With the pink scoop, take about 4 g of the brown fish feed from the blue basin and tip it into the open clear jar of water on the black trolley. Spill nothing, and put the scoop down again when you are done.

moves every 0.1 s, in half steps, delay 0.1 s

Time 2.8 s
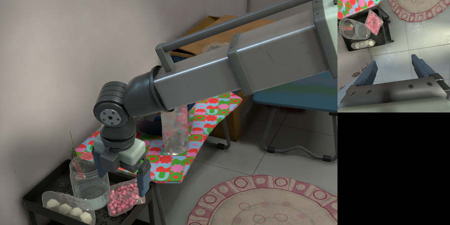C531 R465657436494598521587515453094e491591418

hold
R500498504500502500500
R503496512498508501495
R505494527498516504500
R509492544498526504493
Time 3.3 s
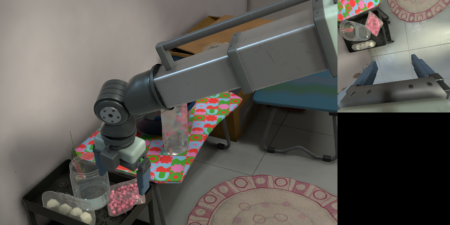C531 R466656438494598521584516448089e492590421

R509488563497536507500
R511482582495546508500
R516480598494556509500
R519482610492564510495
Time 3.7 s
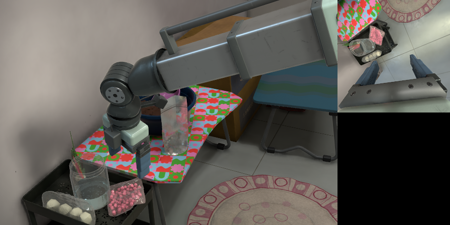C531 R469653454496598519563517424086e493587435

R520482619493568511500
R518484620495568510500
R519488622495570510500
R519490622494568509495
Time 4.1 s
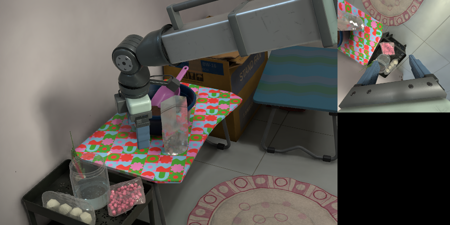C531 R473650479496599516518516403081e496585459

R521492624494568509500
R519494622494568509500
R520498627494570509500
R519500625494568509495
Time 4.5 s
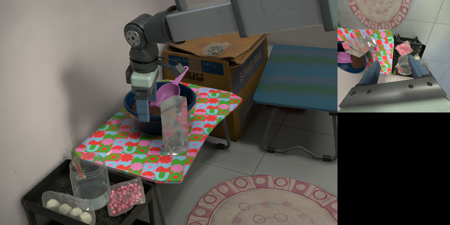C531 R478648504497599512469511406076e499584483

R520504627494568509500
R521506628493568507500
R521510628493568507500
R521512628492568505495
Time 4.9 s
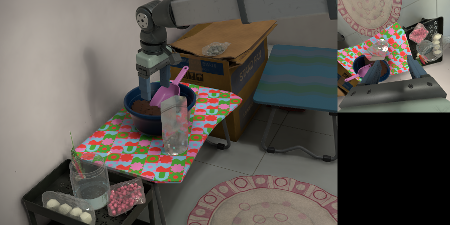C531 R482649531496600508428503431071e502585510

R519514625492566505500
R519518629492566505500
R519522622492562505500
R520524627490564504495
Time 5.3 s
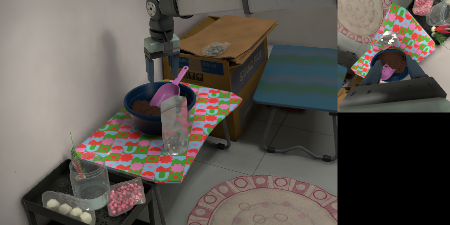C531 R486653556495600504404496471066e505589536

R520526627490564504500
R518528623490562504500
R519532625489562502500
R519534622489560502495
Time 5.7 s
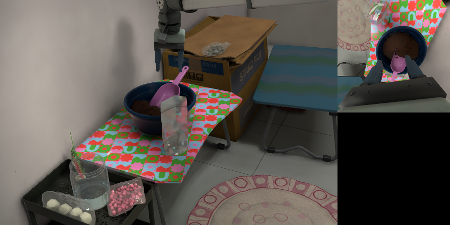C531 R491659582494600498401494516061e508594564

R518534616491556501500
R517534607491552501500
R513528586493542500500
R510524569493534500495
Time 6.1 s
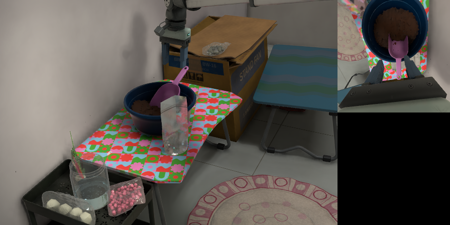C531 R494665604492599494414496550056e512601587

R508518551494524499500
R505514535497516499500
R503506517500508500500
hold
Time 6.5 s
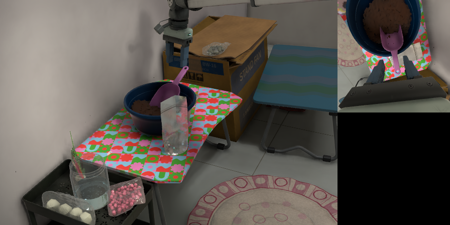C531 R496669612491599493421497562051e513604595

R500500500500500500500
hold
R500500500500500500490
R501502502
R503506505
R506516510498498501500
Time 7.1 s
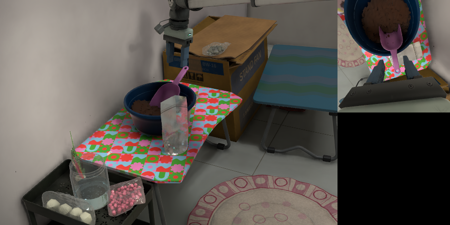C531 R496669612491599493421497562044e513605596

R510524515
R513536520497498502500
R514542522497498502500
R513548520497498502500
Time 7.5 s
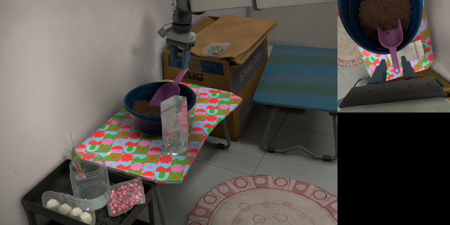C531 R499676616490599491421498561041e516611601

R508554514
R503552508
R498544501
R498534497
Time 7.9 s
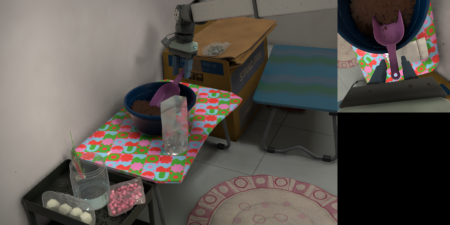C531 R499686618489599490420498560041e517620603

R498524497
R499512498
hold
R500500500500500500460
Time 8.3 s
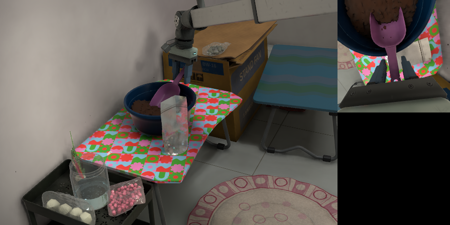C531 R499689617489599490420498560041e516623603

hold
hold
hold
hold
hold
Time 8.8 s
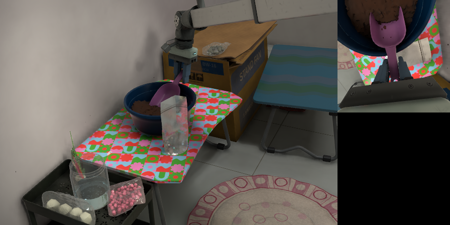C531 R499689617489599490420498560025e516623603

hold
hold
R499494498
R499488498
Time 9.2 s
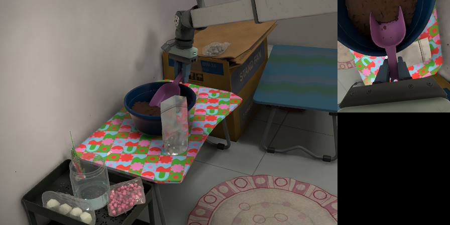C531 R499689617489599490420498560025e516623603

R495476496
R494468494
R495462492
R496464493
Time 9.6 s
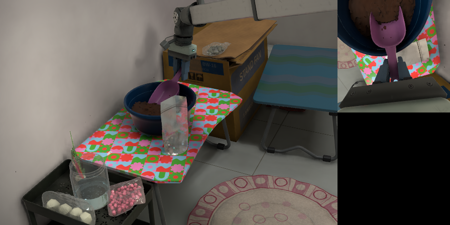C531 R498684617490599490420498560025e516618601

R496464490497502502500
R501468490497504502500
R504474488494504506500
R506480487491506508500
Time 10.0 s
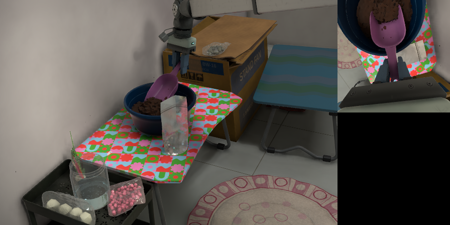C531 R498677615488599489421498562024e517612600

R509488488486506511500
R508494486481508514500
R508506486474508519500
R507512481472508522500
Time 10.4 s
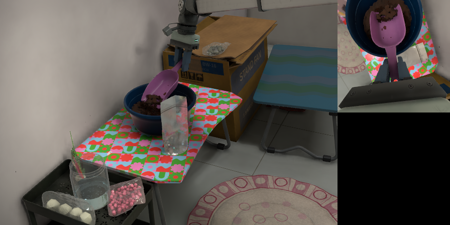C531 R500675612479596479425498566024e524613604

R505518478471508525500
R502516477473508524500
R501514478475506520500
R501514478480504517500
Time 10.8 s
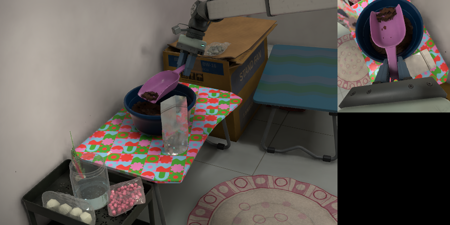C531 R500678608462585463429499570024e533622608

R501510483485504514500
R501506490491502508500
R500502496
hold
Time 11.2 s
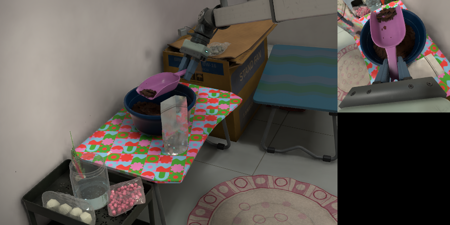C531 R500680605455578456430500572024e536626608

hold
hold
hold
hold
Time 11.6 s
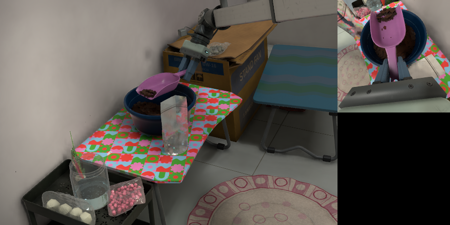C531 R500680604455578456430500572024e536626608

hold
R497500495
R490500487
R481500477500498500500
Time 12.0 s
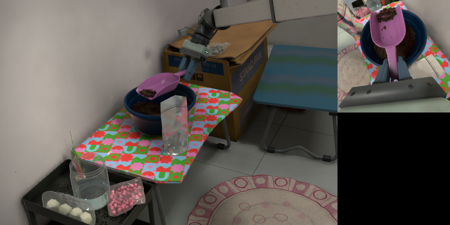C531 R500680604455578456430500572024e535626607

R473502465500494500500
R462502451500492500500
R452502438500492500500
R443502427500490500500
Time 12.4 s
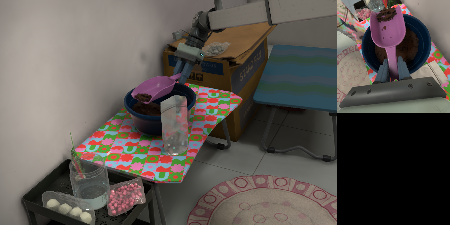C531 R493680596457578454427500569024e527626599

R444502424500488500500
R439502420498488501500
R439502420498488501500
R435502418500488500500
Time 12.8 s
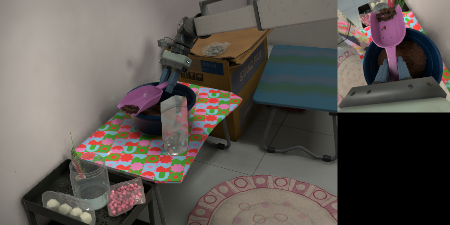C531 R481681580460578451422500563024e513627586

R440500422500490500500
R442500425500490500500
R447502434498490501500
R452502442500492500500
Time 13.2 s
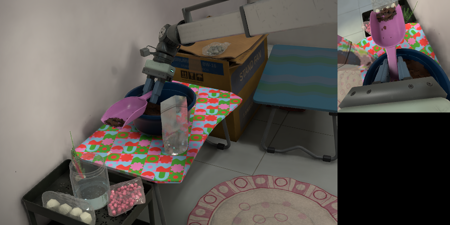C531 R468681564465578448417500556024e500627574

R465500456500494500500
R475498468500496500500
R486500481
R493500493498498501500
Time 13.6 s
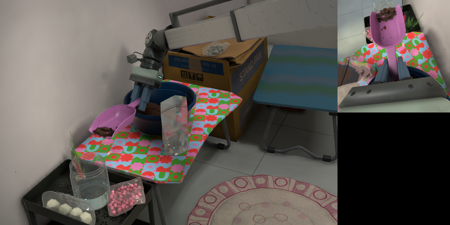C531 R461681556467578447415500553024e494627568

hold
R500500500500500500500
hold
hold
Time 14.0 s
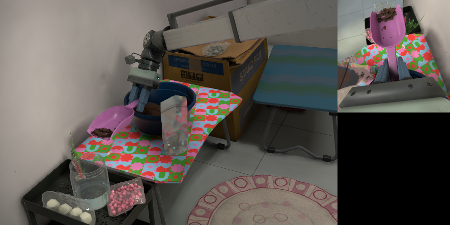C531 R461681555467578446415500553024e494627568

R497498495502500499500
R493498485
R486498471505500497500
R481500458508500495500
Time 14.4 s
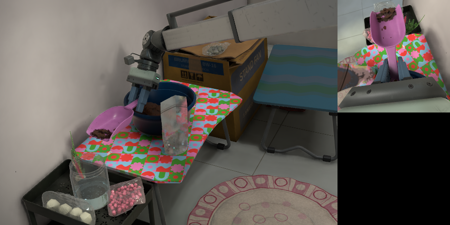C531 R460681553467578447415500553024e492626564

R474494448514500492500
R474488448517500489500
R479476454522500486500
R485468469527500486500
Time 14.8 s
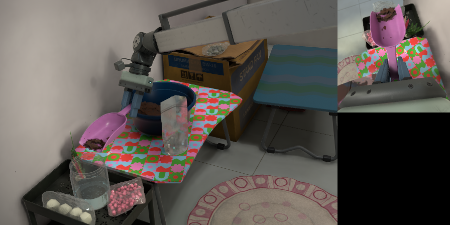C531 R455679543473586456415500553024e485619549

R489462479528500485500
R490460485527500483500
R489456483529500482500
R488458481529500482500
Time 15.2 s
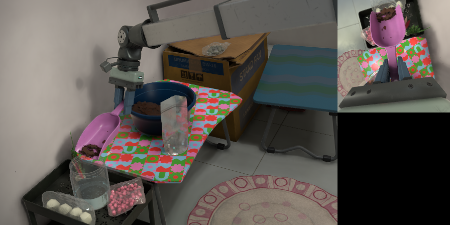C531 R453672539484595474415500553024e478607536

R488456477530498484500
R486458478530500484500
R487458475529500482500
R482458471529500482500
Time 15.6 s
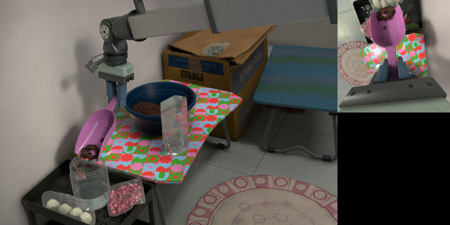C531 R450663534496600495415499552024e469597520

R481460469527500483500
R480462468527500483500
R483468468525500484500
R484474470525500487500
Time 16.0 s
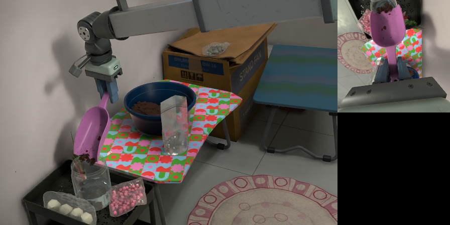C531 R446655528509599514415500552024e460591504

R487482480518500491500
R492488486510500494500
hold
R498498497502500499500
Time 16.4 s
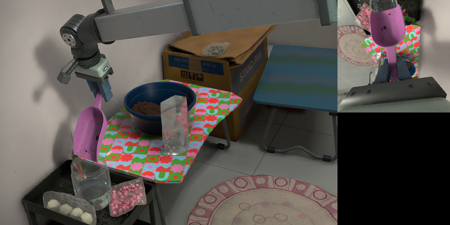C531 R444651524515596525415500552024e456589497

hold
hold
R504496507498500501500
R511492517494500501500
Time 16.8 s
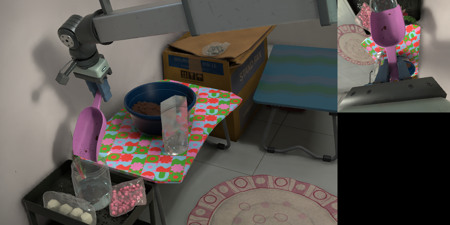C531 R444651524515596525415499552024e456589497

R521484534489500505500
R529480550486500508500
R541484569485502510500
R549492583485504510500
